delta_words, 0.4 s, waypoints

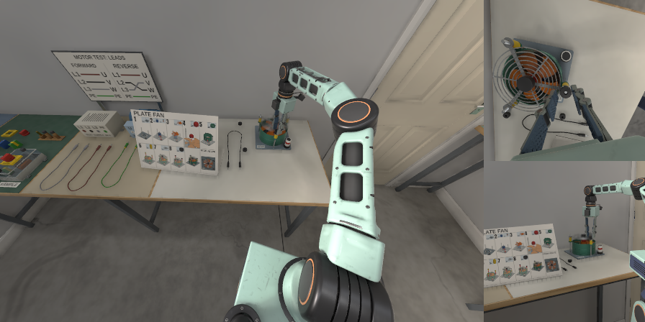R 185 556 655, -1 100 -1, 42 -1 -91, 34. Base. Camera 710, 0 79 62, 100 0 0

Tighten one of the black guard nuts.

R ccw 18 close 12 B500500500
